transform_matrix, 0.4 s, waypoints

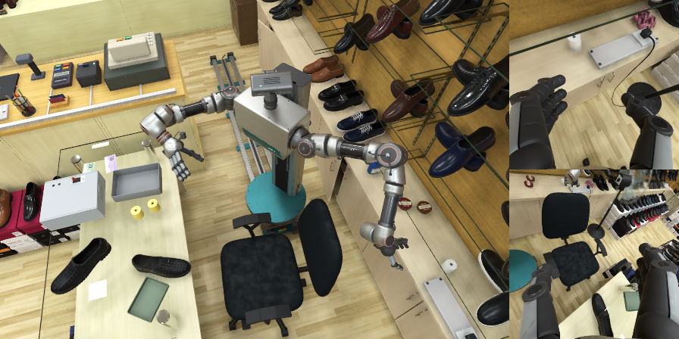R 557 4 567, -7 81 -59, 83 37 41, 126, tips 0 -75 145, 23 74 147, 0 74 147, -23 74 147. L 147 849 186, -30 66 -69, 91 42 0, 85, tips 0 52 145, 23 -50 147, 0 -50 147, -23 -50 147. Base. Camera 939 757 1631, -41 -42 -81, -67 75 -5
right matrix: -0.548 0.834 -0.065 0.557 0.461 0.366 0.808 0.004 0.698 0.412 -0.585 0.567; gripper: 0.126; thumb: 0.000 -0.075 0.145; index: 0.023 0.074 0.147; middle: 0.000 0.074 0.147; ring: -0.023 0.074 0.147
left matrix: -0.293 0.908 -0.301 0.147 0.627 0.420 0.656 0.849 0.722 0.004 -0.692 0.186; gripper: 0.085; thumb: 0.000 0.052 0.145; index: 0.023 -0.050 0.147; middle: 0.000 -0.050 0.147; ring: -0.023 -0.050 0.147
base: 0.000 0.000 0.000

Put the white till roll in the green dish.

right matrix: -0.548 0.834 -0.065 0.557 0.462 0.366 0.808 0.004 0.698 0.412 -0.586 0.567
left matrix: -0.157 0.910 -0.384 0.040 0.353 0.415 0.839 0.899 0.922 -0.003 -0.386 0.092
